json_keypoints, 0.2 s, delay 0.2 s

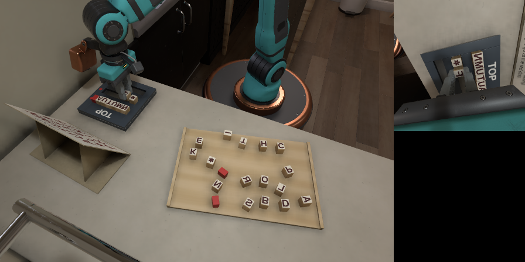R 521 -480 830, 0 0 -100, 96 -28 0, 21. Camera 1045 -190 1363, -61 -8 -79, -15 99 2
{"arm": {"points": [520.4, -480.5, 949.7, 500.9, -474.7, 829.7, 540.2, -486.1, 829.7]}}

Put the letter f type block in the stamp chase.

{"arm": {"points": [521.6, -476.4, 938.9, 512.1, -473.5, 818.9, 531.3, -479.1, 819.0]}}
